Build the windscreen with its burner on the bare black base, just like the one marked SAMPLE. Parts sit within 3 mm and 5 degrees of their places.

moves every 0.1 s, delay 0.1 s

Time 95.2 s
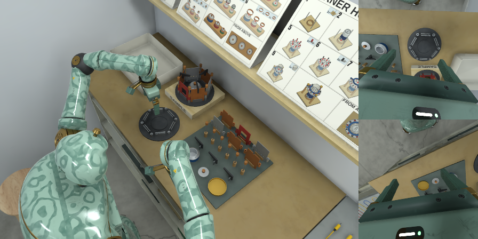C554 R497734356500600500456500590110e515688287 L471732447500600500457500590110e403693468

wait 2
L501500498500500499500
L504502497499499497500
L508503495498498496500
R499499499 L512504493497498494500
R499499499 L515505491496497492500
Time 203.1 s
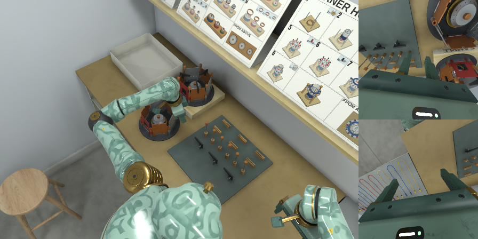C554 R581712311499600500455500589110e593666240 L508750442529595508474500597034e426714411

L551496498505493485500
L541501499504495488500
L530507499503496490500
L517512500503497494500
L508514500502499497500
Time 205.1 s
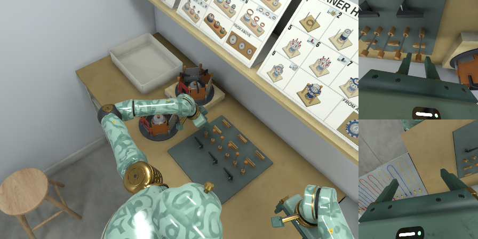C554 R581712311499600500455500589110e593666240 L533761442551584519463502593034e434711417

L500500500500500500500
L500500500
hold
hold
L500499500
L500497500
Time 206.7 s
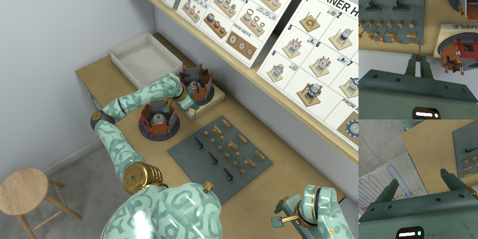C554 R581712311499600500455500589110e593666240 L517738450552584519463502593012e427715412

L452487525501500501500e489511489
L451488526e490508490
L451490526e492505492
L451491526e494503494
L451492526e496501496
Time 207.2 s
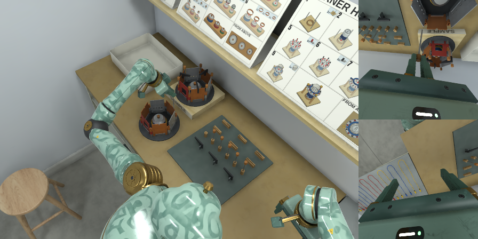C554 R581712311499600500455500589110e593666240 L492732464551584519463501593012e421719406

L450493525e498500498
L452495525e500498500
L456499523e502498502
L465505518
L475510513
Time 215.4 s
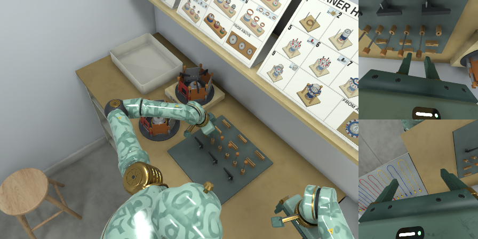C554 R581712311499600500455500589110e593666240 L541759431551584521464499593033e441708420

hold
hold
hold
L500499500500500500467
hold
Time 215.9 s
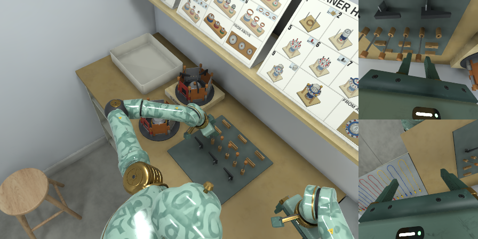C554 R581712311499600500455500589110e593666240 L541761431551584521464499593033e441708420

hold
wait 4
L500497500
L500490500
L499482500
L498474500
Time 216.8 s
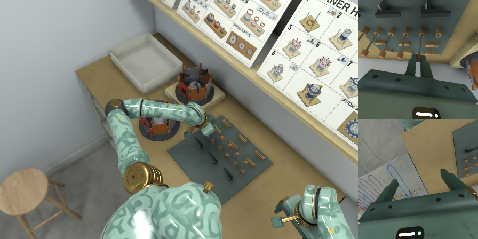C554 R581712311499600500455500589110e593666240 L541759431551584521464499593012e441708420

L496469502
L490470508
L482474515
L473477523
L466478530499500500500
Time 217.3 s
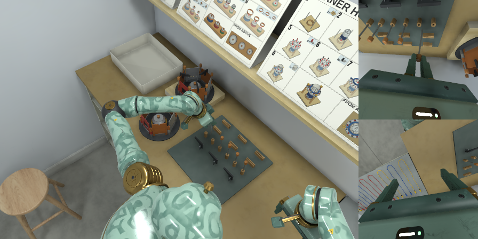C554 R581712311499600500455500589110e593666240 L537745435551583521464499593012e437709418

L462481533
L461483534e485513489
L461486534e489512491
L460487535e492509493
L460489535e493507494
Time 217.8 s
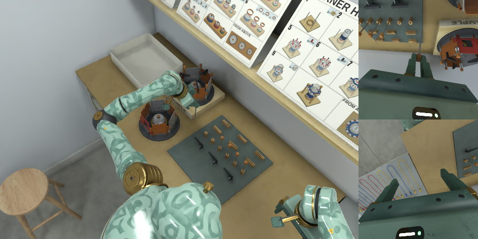C554 R581712311499600500455500589110e593666240 L518735451551584520464500593012e428716413

L460490535e495503496
L459490536e499502499
L460491535
L462494534
L464498531500499501500
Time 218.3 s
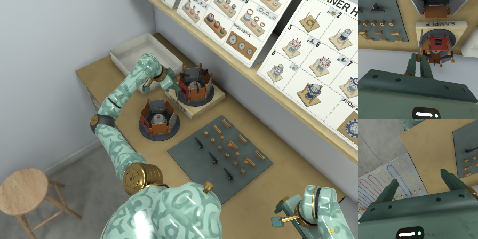C554 R581712311499600500455500589110e593666240 L498730470551583520464500593012e426718411

L471504525
L479509518
L489514510
L495516504e499508498
L498511501
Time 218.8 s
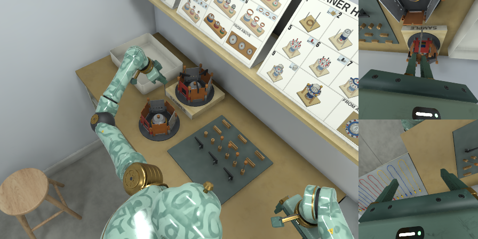C554 R581712311499600500455500589110e593666240 L485732482551584520463500593012e427716412

hold
L500500500
hold
L500501500
L500506500
L500512500
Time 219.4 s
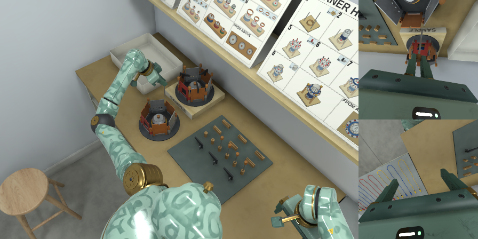C554 R581712311499600500455500589110e593666240 L484736482550584521463499593012e427718411

L500516500501500500500
L500516499
L500513499
L500510500
L500507500
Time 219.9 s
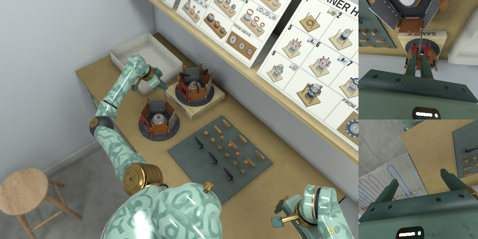C554 R581712311499600500455500589110e593666240 L484743482550584521463499593012e425721409

L499506499
L499506499
L500507500
L500510500
L500513499e500507498
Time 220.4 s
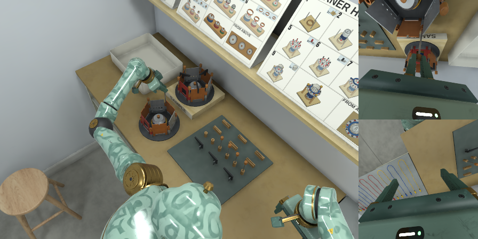C554 R581712311499600500455500589110e593666240 L484747482550584521463499593012e425722409

L499515499
L500515500
L499516500
L500515499
L499514499
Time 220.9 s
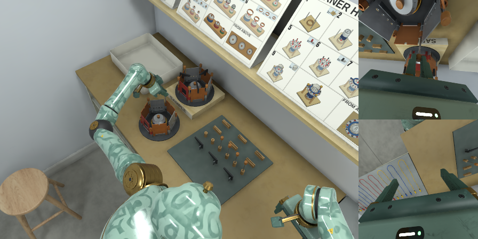C554 R581712311499600500455500589110e593666240 L484755482550584521463499593012e424724408

L500512499
L500510500
L500507500
L499504500
hold
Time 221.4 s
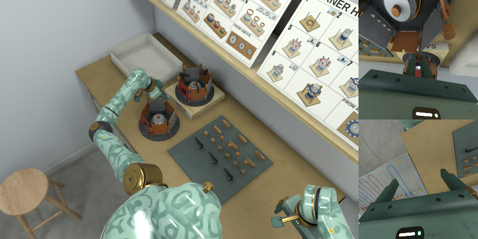C554 R581712311499600500455500589110e593666240 L484761482550584521463498593012e424726407

hold
L500500500500500500517
L501499500
hold
L500497500
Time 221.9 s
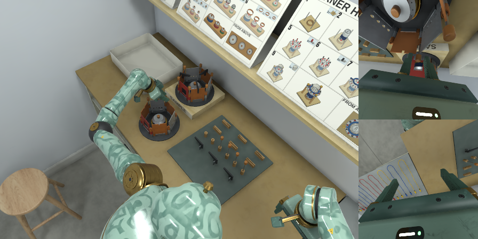C554 R581712311499600500455500589110e593666240 L484761482551584521463499593029e424726407

L500490499e502501502
L501482498
L505476495
L511475489
L520477481
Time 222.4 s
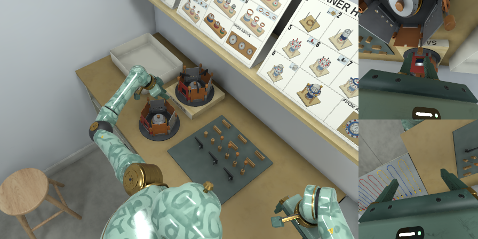C554 R581712311499600500455500589110e593666240 L485755482551584522463498593029e424725407

L528480474499500500503e499497500
L534485468e500497501
L538489464e501496502
L540493462e501496502
L541496461e504493505
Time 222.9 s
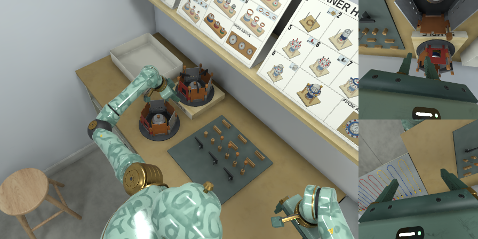C554 R581712311499600499455500589110e593666240 L500746467550584521463499593032e423722407

L541498462e508493508
L541499462
L541500462
L540501462
L540501462
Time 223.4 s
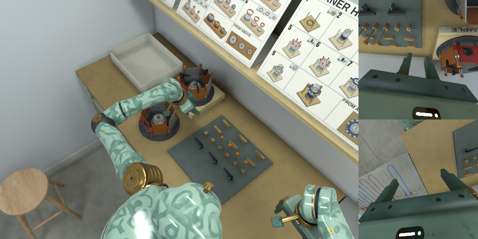C554 R581712311499600499455500589110e593666240 L522745447550584521463499593032e428717412

L540500462
L540501463
L538504465
L530508471
L521512479499501499500
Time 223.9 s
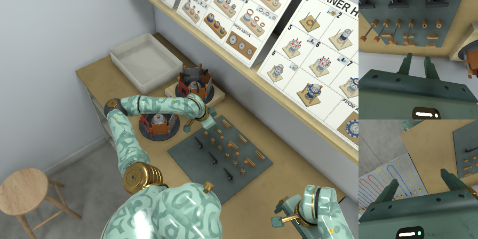C554 R581712311499600499455500589110e593666240 L542746428550584521463499593032e442706421

L512515488
L505516495
L501510498
hold
hold
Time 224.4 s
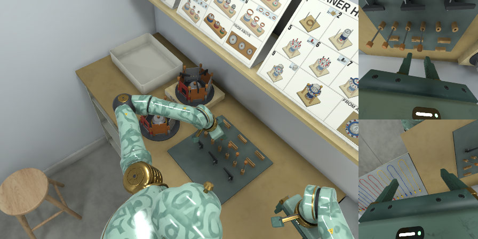C554 R581712311499600500455500589110e593666240 L549753421551584519464501593032e449704423

L500500500
L500501500
L500505500500500501500
L500510500
L501514500499500501500e504498502
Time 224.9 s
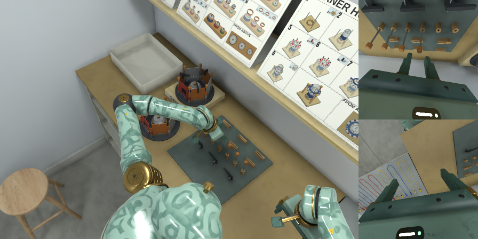C554 R581712311499600500455500589110e593666240 L549755421550584519464500593032e449704423

L500515500e503498502
L500511500500500500500e502498501
L500506500
L500502500
hold
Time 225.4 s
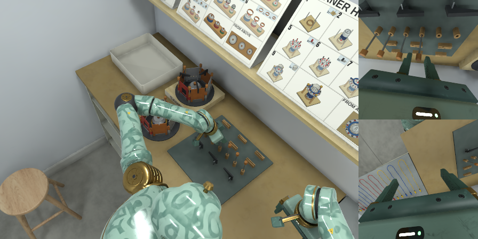C554 R581712311499600500455500589110e593666240 L549761422550585519464501593032e451703424

hold
L499499499500500500467
hold
hold
hold
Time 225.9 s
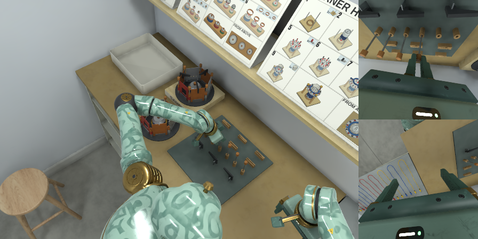C554 R581712311499600500455500589110e593666240 L549761421550585519464501593012e451703424

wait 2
L500499500
L500497500
L500490500
L499481499
L498474500
L496471501
L487473504
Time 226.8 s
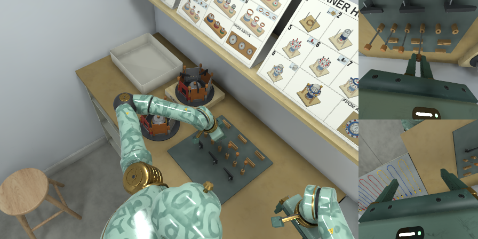C554 R581712311499600500455500589110e593666240 L549754422550584519464500593012e450703423

L477477509500501500500
L465479514
L456481517500502500500
L451483519500502500500e464531478
L450486519500502500500e467532476
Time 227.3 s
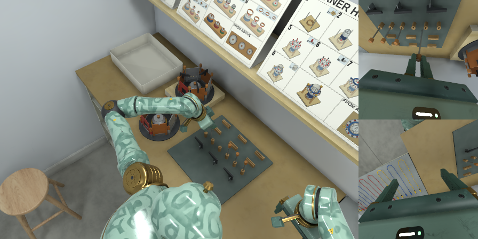C554 R581712311499600500455500589110e593666240 L535742427551584518465501594012e436710418

L450488519e473530476
L449489520500501501500
L449490520500502501500
L449491520501502501500e483515480
L449491520501502501500e486513482
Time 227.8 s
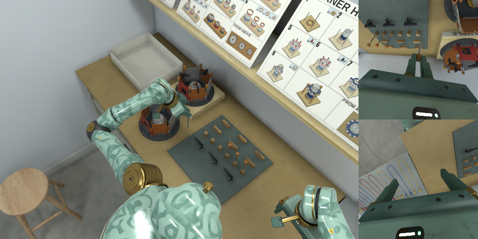C554 R581712311499600500455500589110e593666240 L509735438552584516469501595012e421724405

L449491521e487508484
L449492521500502500500e490505487
L449493520e491502489
L449493520500502501500e492500491
L449494520e494497494
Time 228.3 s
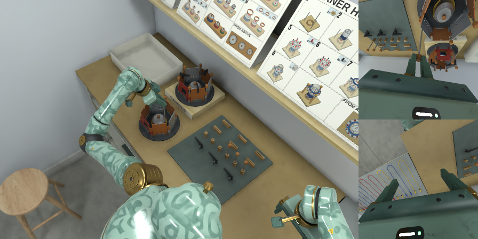C554 R581712311499600500455500589110e593666240 L482730449553583515472500596012e415729397

L450496520500501501500
L454500518501501500500
L464505514501501500500
L474510510500501501500
L485515506e502508499
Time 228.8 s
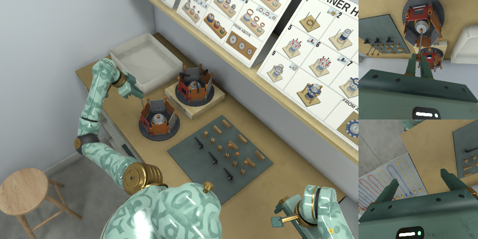C554 R581712311499600500455500589110e593666240 L459729458554583514475500597012e412727395

L493517503
L498511501
hold
hold
hold
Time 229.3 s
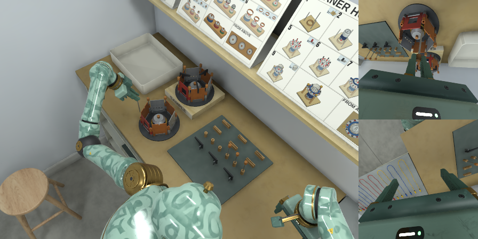C554 R581712311499600500455500589110e593666240 L455735460553584514475500597012e413730394

L501507500
L501514500501500501500
L500517500
L500516499
L500513499e504511498
